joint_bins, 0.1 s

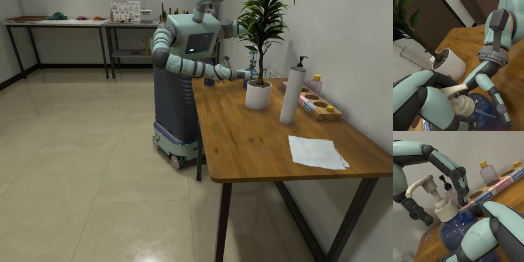R joints 87 56 -75 101 10 8 145, 581 39 804, -32 92 -21, 94 33 0, 72, tips 13 -3 105, 18 82 105, 3 82 105. L joints 108 56 -66 107 97 -78 62, 587 26 855, 0 0 -100, -76 65 0, 42, tips 13 -12 104, 20 -66 105, 5 -67 105. Torso joints 69. Base. Camera 1445 -951 1180, -70 52 -49, 58 81 2

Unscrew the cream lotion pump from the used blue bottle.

128 128 128 128 128 128 128 201 128 130 128 128 126 128 128 127 128 128 128 128 128 128 128 128 133 128 128 128 128 128 128 128 128 128 128 128 128 128
